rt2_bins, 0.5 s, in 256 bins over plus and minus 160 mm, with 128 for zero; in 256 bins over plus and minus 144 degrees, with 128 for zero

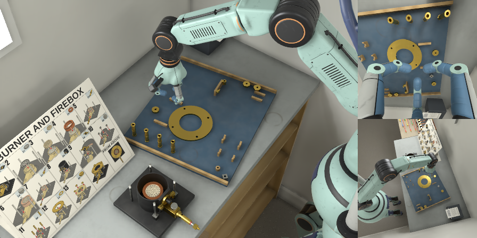R 564 158 147, 0 -2 -100, 90 -43 0, 27, tips 0 -22 133, 18 11 133, -19 11 132. Base. Camera -48 901 1229, 39 -49 -78, -79 -61 0

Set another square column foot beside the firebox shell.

0 180 48 95 129 128 110 206 128 128 128 128 128 128 128 128 128 128 128 128
